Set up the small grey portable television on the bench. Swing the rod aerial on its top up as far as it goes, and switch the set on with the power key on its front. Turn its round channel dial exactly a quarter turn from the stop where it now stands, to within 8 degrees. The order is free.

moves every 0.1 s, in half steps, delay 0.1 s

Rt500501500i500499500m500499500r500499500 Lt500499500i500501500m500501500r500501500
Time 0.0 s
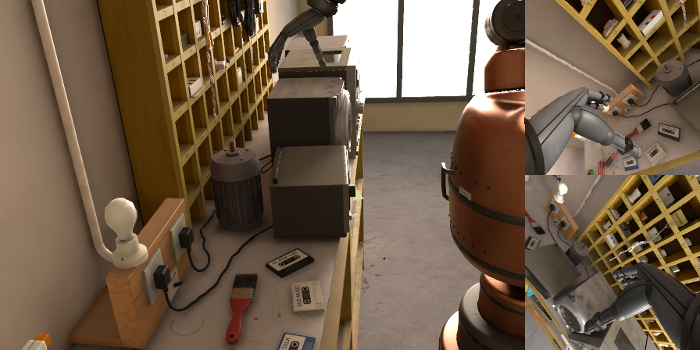C525 R559549610500600499400500500081t513490603i518589604m503590605r489590602e657491591 L512571524500600500600500500081t513510603i518411604m503411605r489410602e597496482

R500506496502498500500t500512501i500488501m500488500r500488500 L500502500t500489501i500512501m500512500r500512500
R497514490502494498500t500511501i500486501 L498506502500502500500i500514501
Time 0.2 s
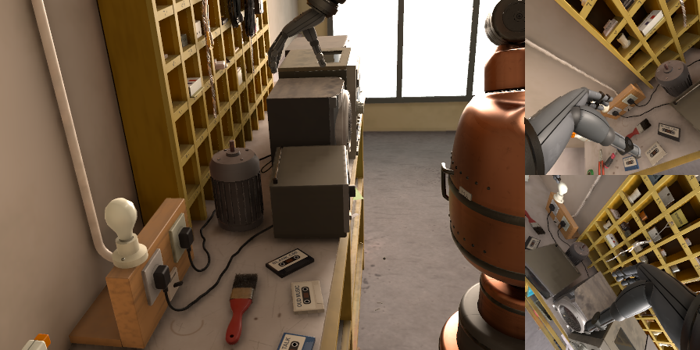C525 R559549610500600499400500500081t513490603i518588605m503589605r489589602e657491591 L512571524500600500600500500081t513510603i518412605m503411605r489411602e597496482

R495532480506488496500t500514501i500487501m500488500r500489500 L494512504502504500500t500486501i500513501m500512500r500512500
R492554470510480491500t500504500i500499500m500499500r500494500 L490520507502506500500t500488500i500511500m500512500r500512500
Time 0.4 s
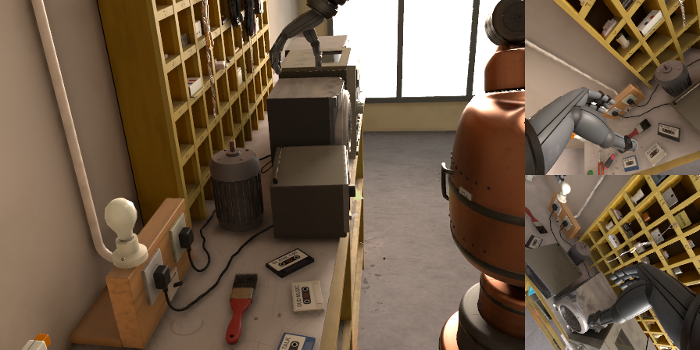C525 R559551609501600501400501497066t513500604i518577605m503579605r489579602e656491592 L512571525500600500600500499067t513501604i518423605m503421605r489420602e596496482

R490572460511474489500t500516500i500493500m500496500r500495500 L488530509502510500500t500488500i500511500m500512500r500512500
R487582453513468489500t500504500i500499500m500498500 L487538513504512500500t500488500i500510500m500512500r500512500
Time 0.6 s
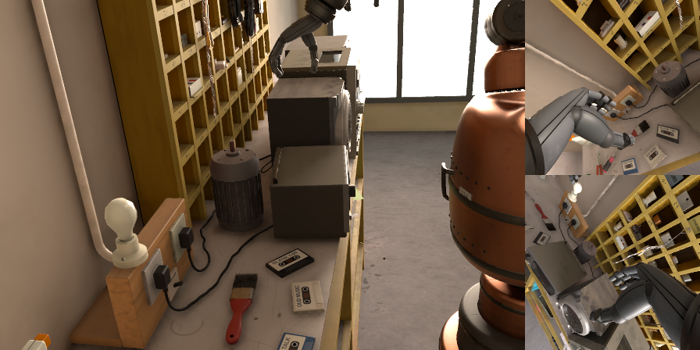C525 R559558605505600505401505488060t513503605i518575606m503578605r490576602e654490592 L511574525500600501600500497054t513494605i518429606m503427605r489427602e595497483

R487586451513464489500t501517499i500490500m500493500 L485542513504514500500t500498500i500500499m500501500r500506500
R489586453514464491500t500496500i500501500m500497500 L483544513504514500500t500489499i500505499m500503499r500505500
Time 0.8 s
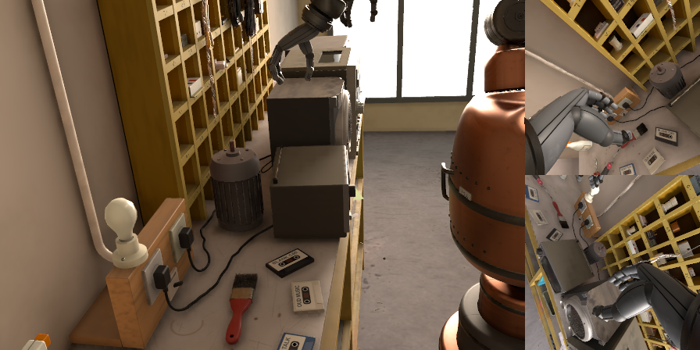C525 R557567600507599511403510476051t513510605i518572606m503575605r490574602e649490594 L509579527500600502600500492040t513487605i518435606m503434605r490434602e593499483

R491584454514464491500 L483542513504514500500t500497500i500504500m500505500r500504500
R491582454512462491500 L483542513504514500500m500505500
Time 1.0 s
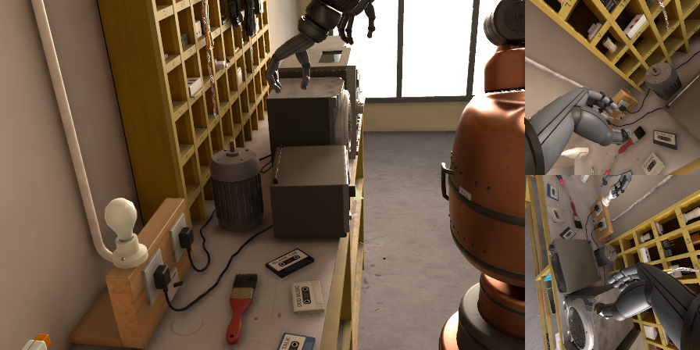C525 R556576596509598517408515464045t513513605i518570606m503573605r490574602e643490595 L507583528501600504599500486038t513484604i518435605m503434605r490436602e590501484

R494580456510462493500 L483544515504514500500t500499500m500504500
R494580458510462495500 L483546515504514500500t501487497i500506498m500502499
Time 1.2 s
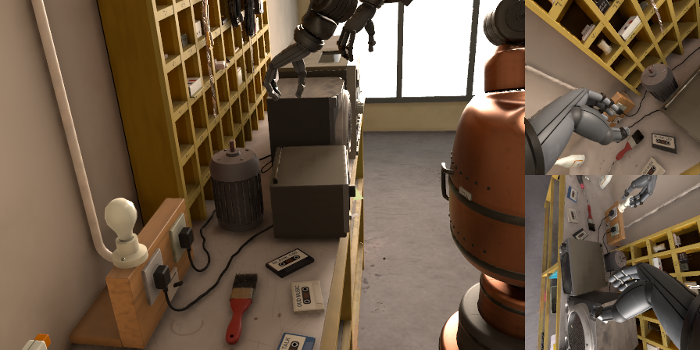C525 R555585591509597522414519452053t512507605i518573606m503573605r490574602e635490596 L506588530501600505598500481033t513483605i518439605m503438605r490438602e586504484

R496576460508462498500 L483544513506514500500t500498500i500502500m500501500
R496574462506462498500 L483542513506514500500t501490498i500506499m500503499
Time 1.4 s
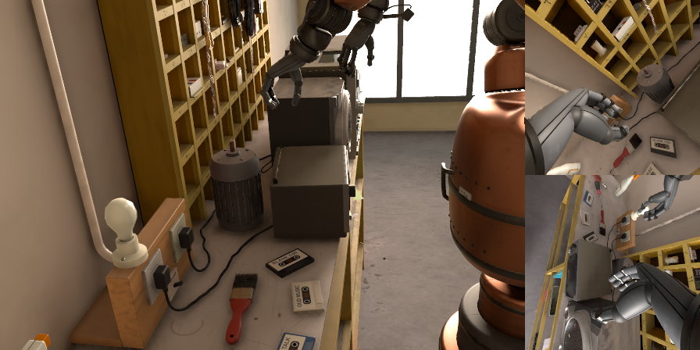C525 R555596586506596528424523439053t512507605i518573606m503573605r490574602e624492596 L503594532502600507597500475023t513476603i518442604m503439605r490439602e581508484

R498572464506462498500 L485544513504514502500t499506501i500497501m500500501
R498570466506462500500 L485544515504514502500
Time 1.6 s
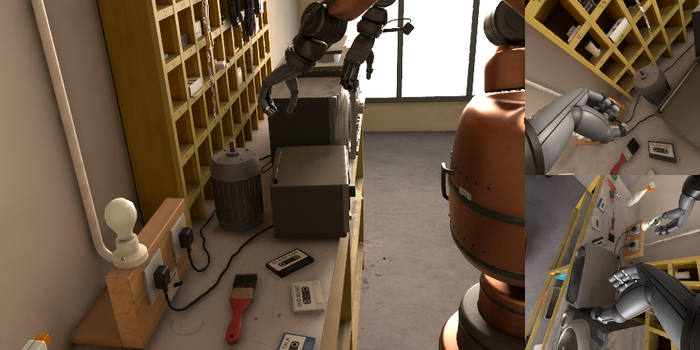C525 R554602583504595530431524431053t512507605i518573606m503573605r490574602e620493597 L502598533502600508596500471022t513476603i518443605m503440605r490439602e579510483

R500568468504462502500 L483544515504514500500
R500566470502460502500 L483542513504514500500
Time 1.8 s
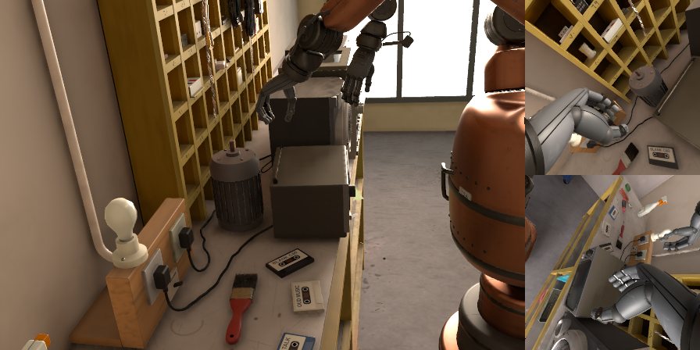C525 R554609579500595532442526423053t512507605i518573606m503573605r490574602e612496597 L500602535502600509594501466028t513480604i518440605m503439605r490439602e576514483

R502564472502460504500 L485544513504514500500
R503562474502462508500 L485544513504514500500
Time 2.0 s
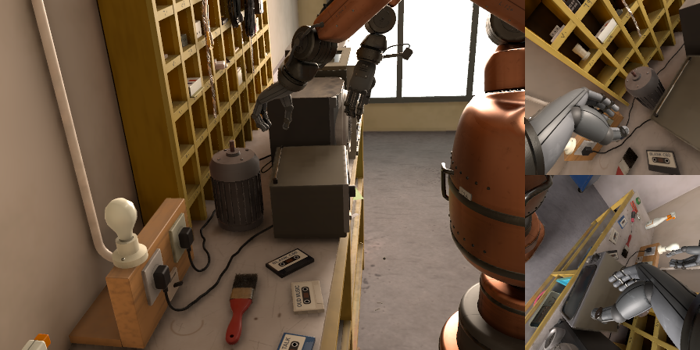C525 R554616576494594532454526415053t512507605i518573606m503573605r490574602e605500600 L498607536503599511592501461030t512482604i518439605m503439606r490439602e572519482

R505560478501462510500 L487542513504514500500
R507558480501462510500 L487542511504512500500
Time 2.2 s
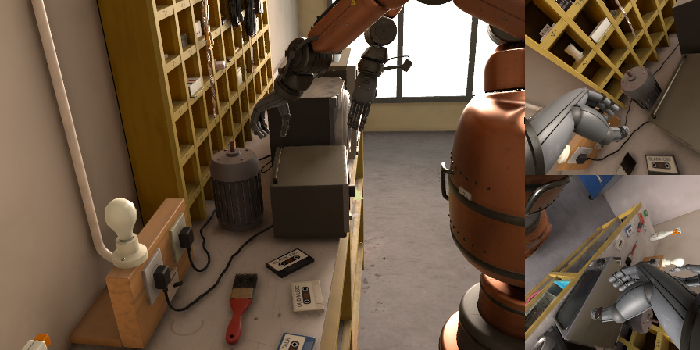C525 R554623573486594532466525410054t512507605i518573606m503573605r490574602e599504602 L497612538504599512590502456030t512482604i518439605m503439606r490439602e569524481

R509556481501462512500 L487542511504512500500
R509554483499464516500 L488542509504512500500
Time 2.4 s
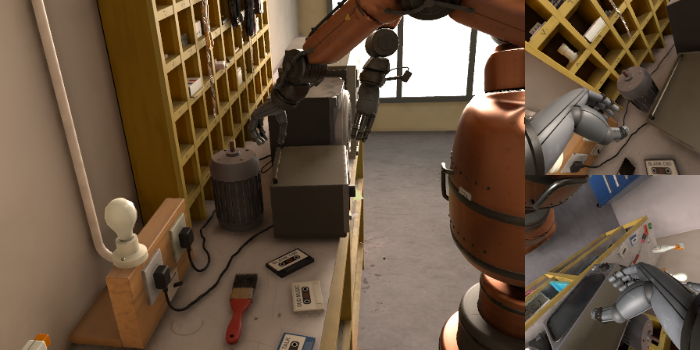C525 R554629571478593529478524406054t512507605i518573606m503573605r490574602e594509604 L495617539505599513588502452030t512482604i518439605m503439606r490439602e566530479

R511552485499466518500 L488542509504512500500
R513552487501468520500 L490542509504512500500
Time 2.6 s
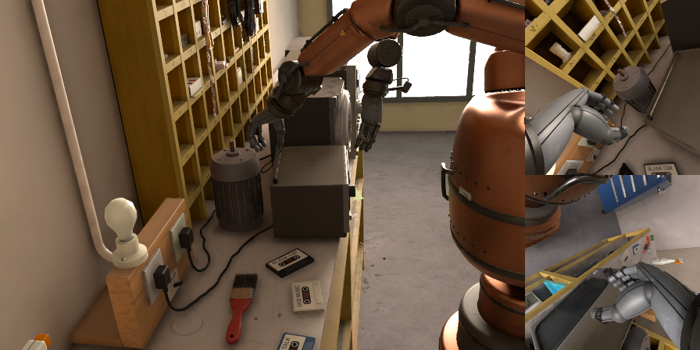C525 R555635569469592525489523403054t512507605i518573606m503573605r490574602e590515607 L494621540505599514586503448030t512482604i518439605m503439606r490439602e563536477

R513550489501470524500 L490542509504512500500
R514548491502472528500 L490542509504512502500
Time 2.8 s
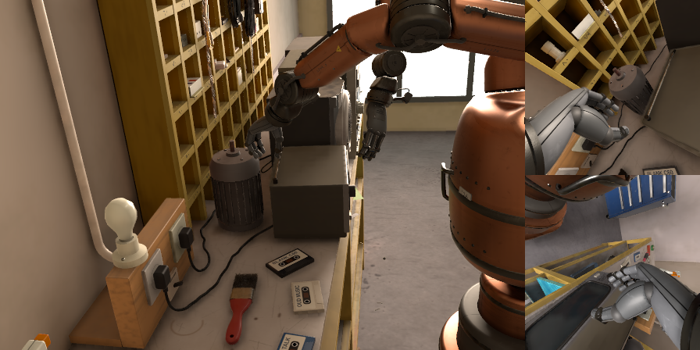C525 R556640568459589521499523403054t512507605i518573606m503573605r490574602e586520608 L493626541506599515583503444030t512482604i518439605m503439606r490439602e561542475

R514546491502476532500 L490542509504512502500
R511546489504480534500 L492540506504510500500
